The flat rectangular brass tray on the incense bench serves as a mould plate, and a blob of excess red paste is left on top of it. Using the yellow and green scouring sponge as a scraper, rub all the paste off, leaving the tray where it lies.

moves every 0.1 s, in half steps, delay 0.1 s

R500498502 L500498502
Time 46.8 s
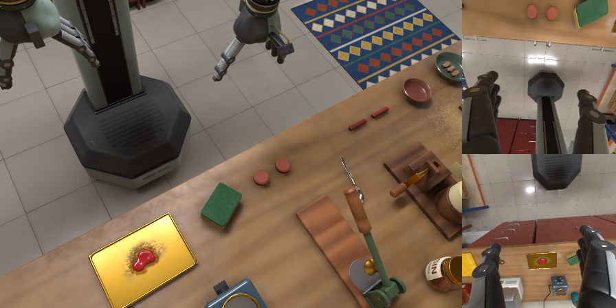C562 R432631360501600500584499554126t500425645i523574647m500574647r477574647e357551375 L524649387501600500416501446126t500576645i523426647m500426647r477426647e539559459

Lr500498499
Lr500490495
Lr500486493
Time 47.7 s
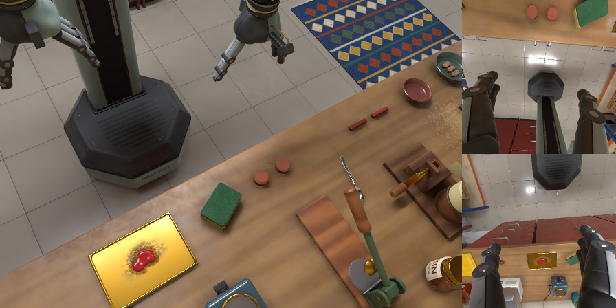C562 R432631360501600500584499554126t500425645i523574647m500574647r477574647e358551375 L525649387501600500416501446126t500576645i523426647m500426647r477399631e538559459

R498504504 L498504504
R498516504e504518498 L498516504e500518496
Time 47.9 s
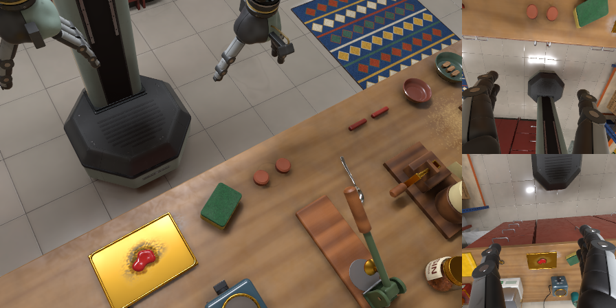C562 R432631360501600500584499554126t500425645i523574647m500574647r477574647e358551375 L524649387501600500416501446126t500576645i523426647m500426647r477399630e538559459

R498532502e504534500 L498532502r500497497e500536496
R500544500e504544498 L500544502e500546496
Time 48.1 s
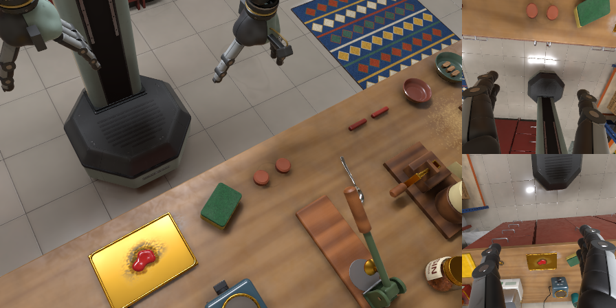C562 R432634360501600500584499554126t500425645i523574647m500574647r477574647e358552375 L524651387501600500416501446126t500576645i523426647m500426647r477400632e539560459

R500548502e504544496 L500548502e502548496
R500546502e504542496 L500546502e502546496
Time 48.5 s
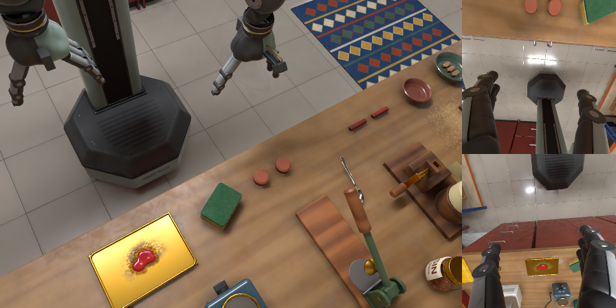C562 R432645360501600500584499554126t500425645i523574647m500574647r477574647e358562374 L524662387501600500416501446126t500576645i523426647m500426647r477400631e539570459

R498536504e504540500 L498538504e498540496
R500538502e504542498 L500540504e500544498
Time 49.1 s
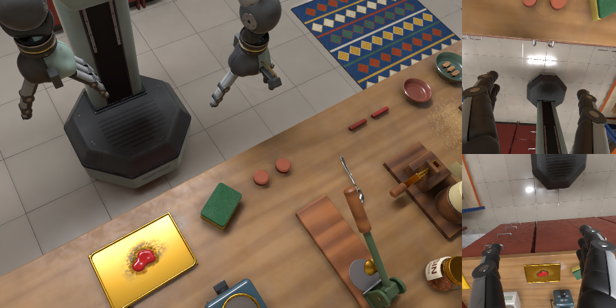C562 R432655360501600500585499553126t500425645i523574647m500574647r477574647e358574375 L524673387501600501416501446126t500576645i523426647m500426647r477400631e539582459

hold
hold
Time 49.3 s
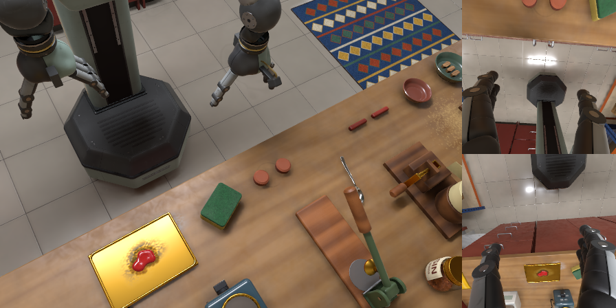C562 R432655360501600500584499553126t500425645i523574647m500574647r477574647e357574375 L524672387501600500416501446126t500576645i523426647m500426647r477400631e538583459

hold
hold
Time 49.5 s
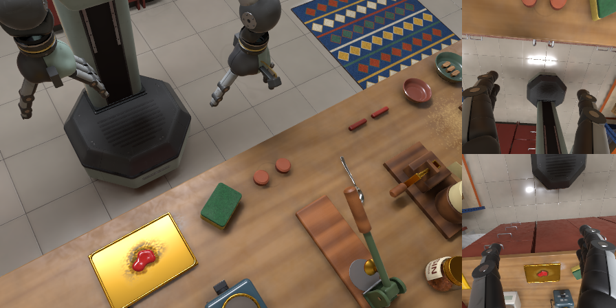C562 R432655360501600500584499554126t500425645i523574647m500574647r477574647e358574375 L524672387501600500416501446126t500576645i523426647m500426647r477400631e538583459

L498498502e513520492
Le523536489
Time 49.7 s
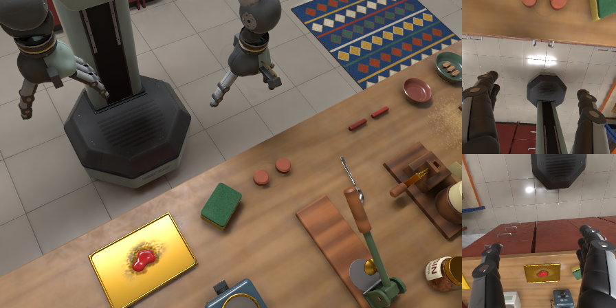C562 R432655360501600500584499554126t500425645i523574647m500574647r477574647e358574375 L524672387501600500416501446126t500576645i523426647m500426647r477400631e538583459

L500500502e523540489
Lt500499500i500501500m500501500r500498498e519540488
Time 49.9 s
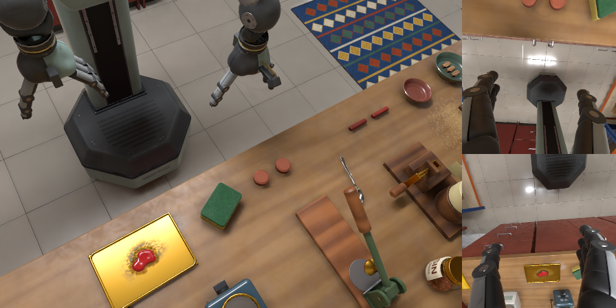C562 R432655360501600500584499554126t500425645i523574647m500574647r477574647e358574375 L524672387501600500416501446126t500576645i523426647m500426647r477400631e541586458

L497502492498498496500t500496500i500504500m500504500
L494504479493494493500t500495502i500504502m500504502
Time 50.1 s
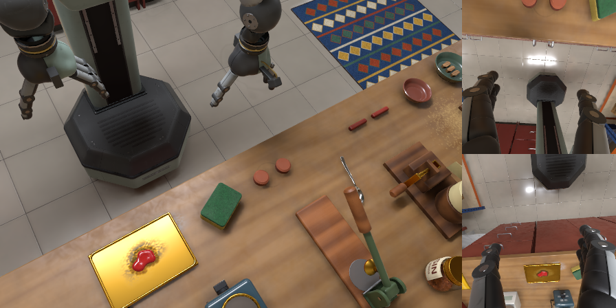C562 R432655360501600500584499553126t500425645i523574647m500574647r477574647e358574375 L524672387501600500416501446126t500575645i523427647m500427647r477400631e543590458

L489504457488490485500t500500499i500500499m500500499
L487510437483486478500t500499500i500501500m500501500
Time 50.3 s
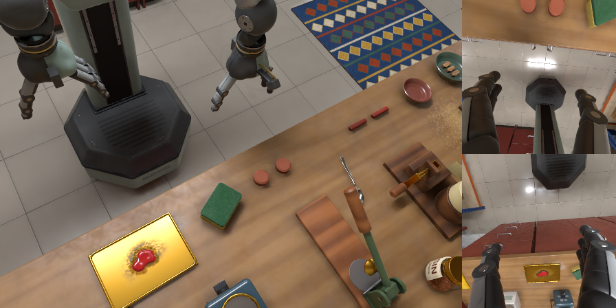C562 R432655360501600500584499554126t500425645i523574647m500574647r477574647e358574375 L524673383505600497418502443125t500572646i523429647m500429647r477400632e543591456

L485514419479484474500t500493502i500506501m500506501r500499499
L484516409477484472500t500499500i500501500m500501500r500497497
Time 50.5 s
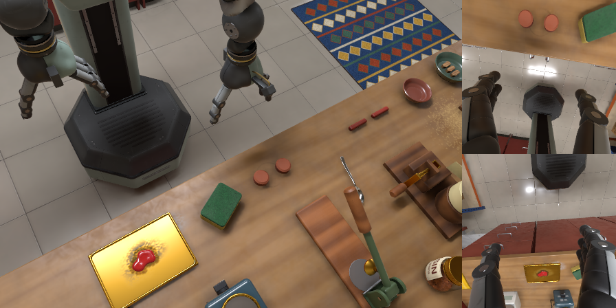C562 R432655360501600500584499554126t500425645i523574647m500574647r477574647e358574375 L523674375514599491421506439125t500572645i523430647m500430647r477400632e539591451

L483516405477484472500t500501499i500499499m500499499r500496496
L483518403477484472500r500496496
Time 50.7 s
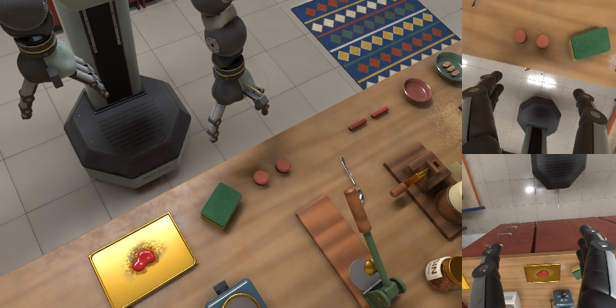C562 R432655360501600500584499554126t500425645i523574647m500574647r477574647e358574375 L521676365524596484426508434120t500569646i523432647m500432647r477401632e533592444

L483522401477482472500
L485524401477482472500
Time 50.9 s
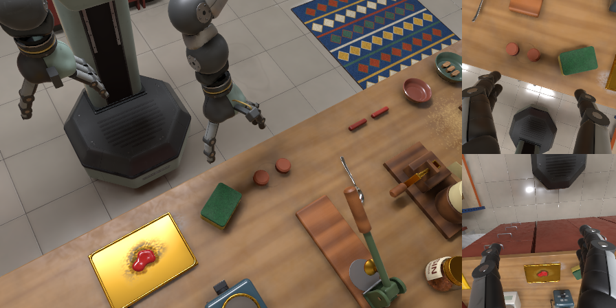C562 R432655360501600500584499554126t500425645i523574647m500574647r477574647e358574375 L520678354535591478431510428124t500571645i523430646m500430646r477401632e525593436

L486526409479484472500
L487528417477484472500
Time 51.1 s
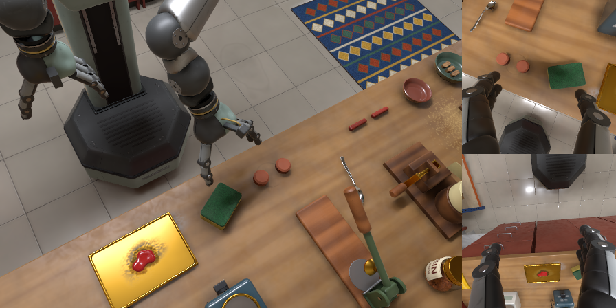C562 R432655360501600500584499554126t500425645i523574647m500574647r477574647e358574375 L518681343546585474437511423125t500572645i523430646m500430646r477401632e515597428

L488528429477484470500
L492526443477484472500
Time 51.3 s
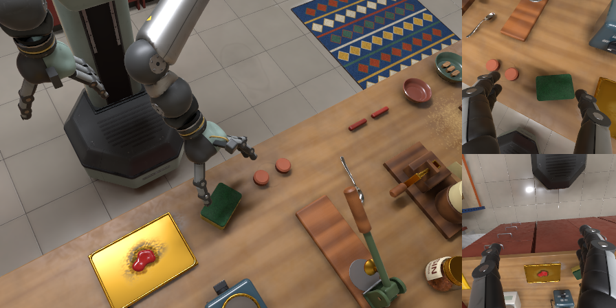C562 R432655360501600500584499554126t500425645i523574647m500574647r477574647e358574375 L517684334555578471443510419125t500572645i523430646m500430646r477401632e504603421

L493522455479486476500
L494514464484490484500e443572476
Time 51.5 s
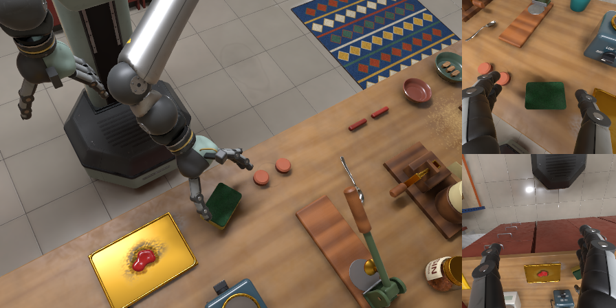C562 R432655360501600500584499554126t500425645i523574647m500574647r477574647e358574375 L516687327565570469449509415125t500572645i523430646m500430646r477401632e494610416

L498508482491496491500e476558485
hold
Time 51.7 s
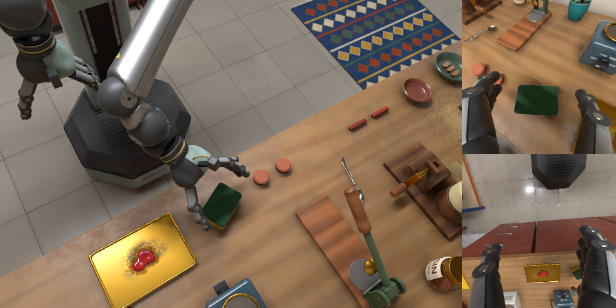C562 R431655360501600500584499554126t500425645i523574647m500574647r477574647e358574375 L515688324569565468452508413125t500572645i523430646m500430646r477401632e487617413

L502500504500500498500
hold
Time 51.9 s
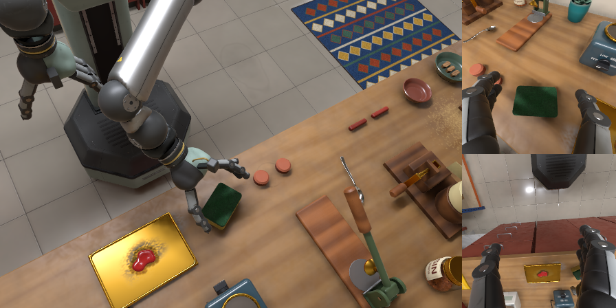C562 R432655360501600500584499554126t500425645i523574647m500574647r477574647e358574375 L516688323569564468452508413125t500572645i523430646m500430646r477401632e487620413

hold
hold
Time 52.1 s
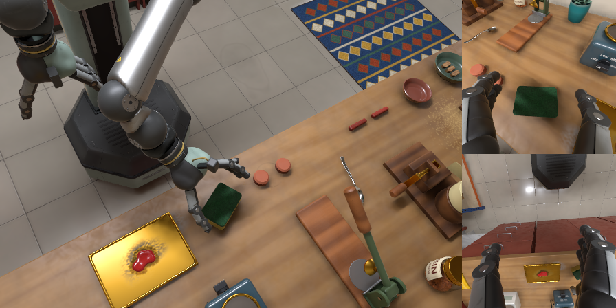C562 R432655360501600500584499554126t500425645i523574647m500574647r477574647e358574375 L515688324570564468452508413125t500572645i523430646m500430646r477401632e487621413

L502498504
hold
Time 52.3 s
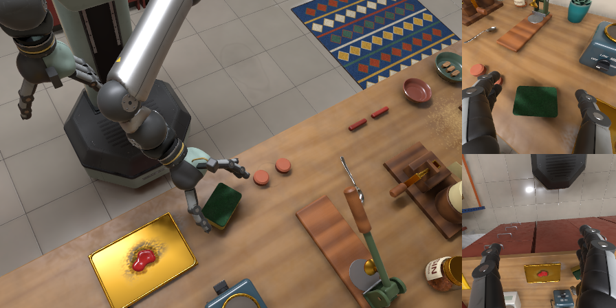C562 R432655360501600500584499554126t500425645i523574647m500574647r477574647e358574375 L515688323570564468452508413125t500572645i523430646m500430646r477401632e487621413

L503496508
hold
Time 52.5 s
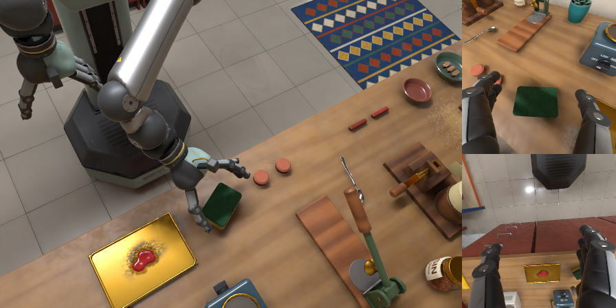C562 R432655360501600500584499554126t500425645i523574647m500574647r477574647e358574375 L516688324570564468452508413125t500572645i523430646m500430646r477401632e487621413

hold
L500498504
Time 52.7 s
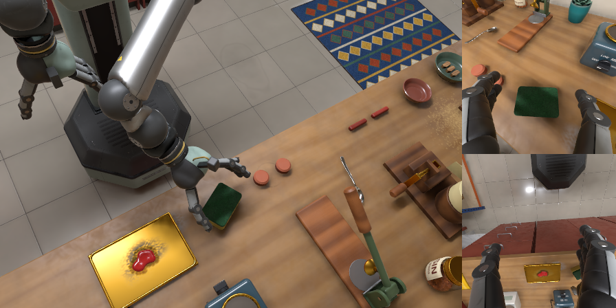C562 R432655360501600500584499554126t500425645i523574647m500574647r477574647e358574375 L516688324570564468452508413125t500572645i523430646m500430646r477401632e487620413

hold
L500502504t500497500i500503500m500503500r500496497
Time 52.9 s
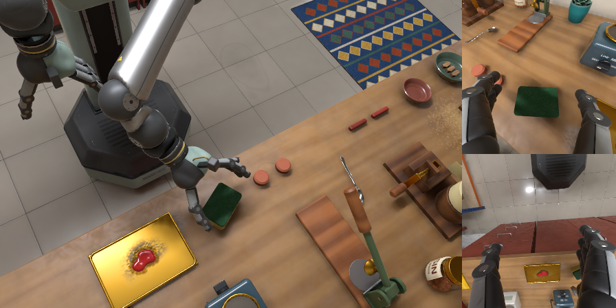C562 R432655360501600500584499554126t500425645i523574647m500574647r477574647e358574375 L516688324570564468452508413125t500572645i523430646m500430646r477401632e487620413

L501520508t500494500i500506500m500506500
L500540514t500491500i500509500m500509500
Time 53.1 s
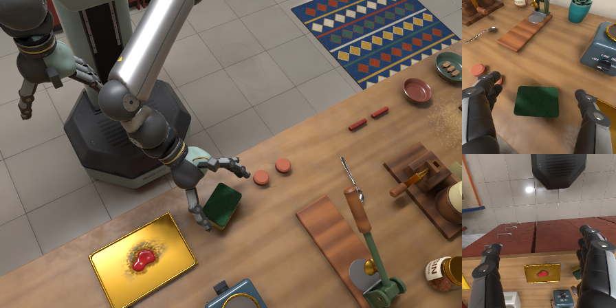C562 R432655360501600500584499554126t500425645i523574647m500574647r477574647e358574375 L516689324570564468452508413121t500570645i523431646m500431646r477400631e487620413

L500552514t500490500i500510500m500510500
L499554510498502500500t500491500i500511500m500511500
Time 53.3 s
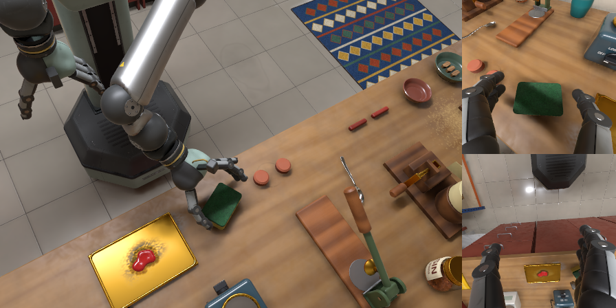C562 R432655360501600500584499554126t500425645i523574647m500574647r477574647e358574375 L515694325570564468452508413110t500565645i523437646m500437646r477398630e488622413

L499546508t500493500i500506500m500506500
L501528506t500494500i500506500m500506500
